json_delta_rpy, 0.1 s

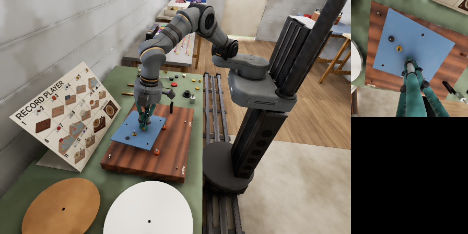R 533 370 132, 12 8 -99, 84 -54 6, 9. Base. Camera 370 890 651, 5 -75 -66, -99 -12 6

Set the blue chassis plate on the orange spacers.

{"arm": {"position": {"x": -0.6, "y": 0.3, "z": -0.8}, "rotation": {"roll": -0.5, "pitch": 0.3, "yaw": 1.9}, "grip": 0.00}}
